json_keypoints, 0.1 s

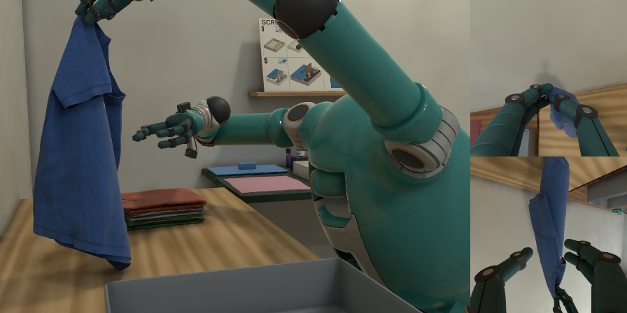R 524 -65 242, 76 62 -19, -63 78 0, 48, tips 0 -33 145, 12 32 147, -12 32 147. L 645 62 471, 81 11 -57, -11 -93 -34, 0, tips 0 6 146, 12 -1 147, -12 -4 148. Base. Camera 686 1007 357, -30 -94 -14, -95 30 0
{"right": {"points": [432.5, -139.0, 264.2, 545.7, -91.7, 241.7, 502.8, -38.3, 241.8], "thumb": [0.0, -33.2, 145.5], "index": [11.5, 32.3, 146.6], "middle": [-11.5, 32.3, 146.8]}, "left": {"points": [547.7, 48.2, 540.0, 643.9, 52.3, 467.6, 646.1, 71.0, 474.5], "thumb": [0.0, 6.0, 146.1], "index": [11.5, -1.2, 147.0], "middle": [-11.5, -4.2, 147.9]}, "base": [0.0, 0.0, 0.000]}

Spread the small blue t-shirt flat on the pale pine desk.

{"right": {"points": [438.1, -125.3, 266.3, 553.1, -82.7, 243.5, 512.7, -27.8, 243.9], "thumb": [0.0, -33.0, 145.5], "index": [11.5, 32.9, 146.7], "middle": [-11.5, 32.0, 146.7]}, "left": {"points": [555.9, 47.5, 540.2, 651.5, 58.9, 467.8, 652.3, 77.7, 474.6], "thumb": [0.0, -28.1, 122.4], "index": [11.5, 25.3, 130.3], "middle": [-11.5, 25.3, 130.6]}}
